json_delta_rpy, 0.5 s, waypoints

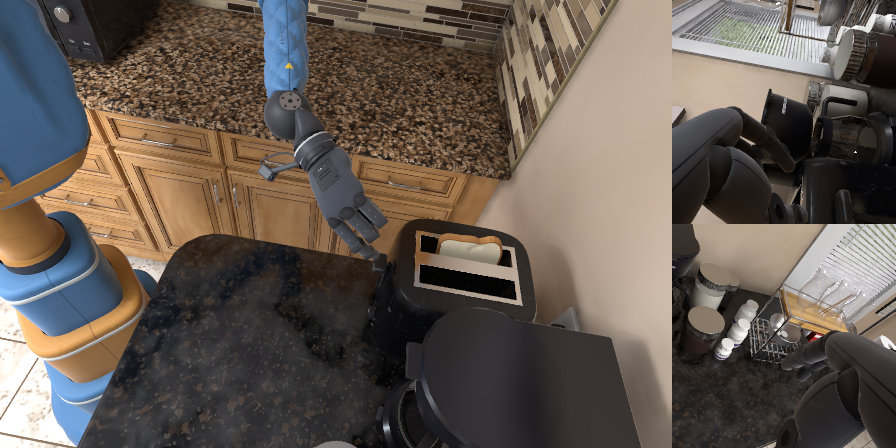R 430 43 416, 0 0 -100, 100 0 0, 96, tips 17 -13 122, 29 106 123, 6 107 125, -18 107 121. L 499 459 222, 60 45 -66, -78 50 -37, 19, tips 16 -22 124, 26 -71 125, 6 -44 75, -13 -41 66. Camera 723 180 700, -45 41 -79, 58 81 8

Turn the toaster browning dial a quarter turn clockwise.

{"right": {"position": {"x": -0.1, "y": 0.2, "z": 0.3}, "rotation": {"roll": 0.0, "pitch": -0.1, "yaw": 0.0}}, "left": {"position": {"x": -10.0, "y": -36.7, "z": -86.2}, "rotation": {"roll": -2.3, "pitch": -5.9, "yaw": -1.6}, "thumb": {"thumb_x": 0.1, "thumb_y": 0.1, "thumb_z": 0.0}, "index": {"index_x": -0.5, "index_y": 0.6, "index_z": -0.1}, "middle": {"middle_x": 0.0, "middle_y": 0.0, "middle_z": -0.4}, "ring": {"ring_x": 0.0, "ring_y": 0.0, "ring_z": -0.5}}}
